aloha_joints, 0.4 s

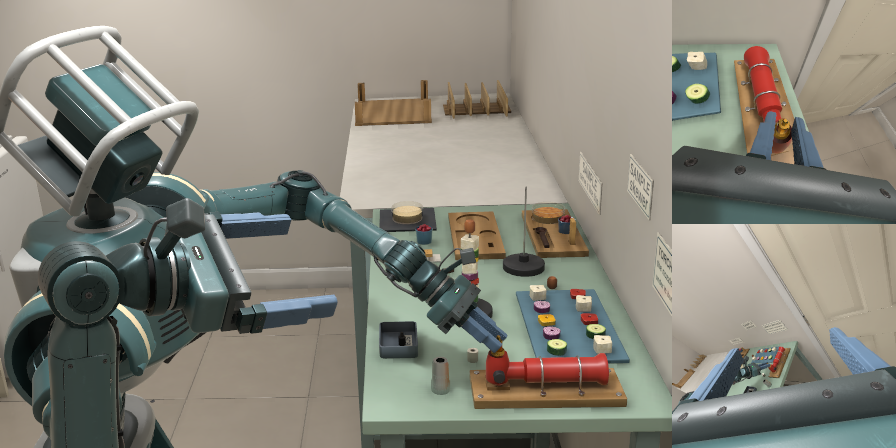R joints 48 66 31 113 -81 91 26, 361 -384 1406, 85 49 -17, 42 -84 -34, 110. L joints 78 50 -92 97 -135 35 46, 624 176 988, 74 -32 -60, -41 -91 -1, 22. Torso joints 436. Base. Camera 455 -1131 1754, -7 92 -38, 100 5 -6
[1.369, 0.865, -1.609, 1.698, -2.360, 0.610, 0.804, 0.20, 0.840, 1.146, 0.540, 1.967, -1.409, 1.588, 0.447, 1.00, 0.436, 0.000, 0.000, 0.000]

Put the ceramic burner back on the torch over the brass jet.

[1.372, 0.862, -1.609, 1.697, -2.355, 0.613, 0.801, 0.25, 0.841, 1.147, 0.539, 1.966, -1.409, 1.588, 0.447, 1.00, 0.436, 0.000, 0.000, 0.000]
